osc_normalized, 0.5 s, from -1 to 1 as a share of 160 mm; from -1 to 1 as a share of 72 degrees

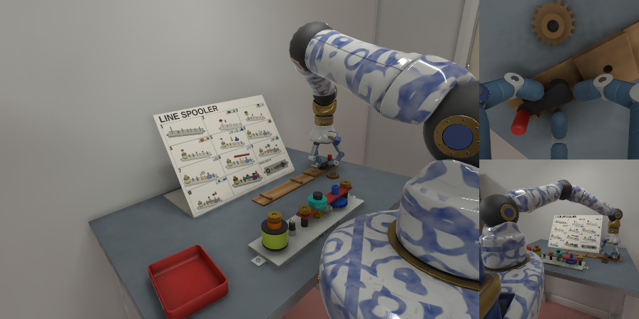R 319 -510 819, 0 0 -100, 99 11 0, 34, tips 0 -25 133, 21 12 132, -21 12 132. Base. Camera 178 395 1185, 43 -83 -35, -90 -43 -8

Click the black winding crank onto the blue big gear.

[0.000, 0.000, -0.045, 0.000, 0.000, 0.000, 0.60, 0.000, 0.029, -0.006, -0.022, -0.017, -0.010, 0.019, -0.013, -0.006, 0.000, 0.000, 0.000]
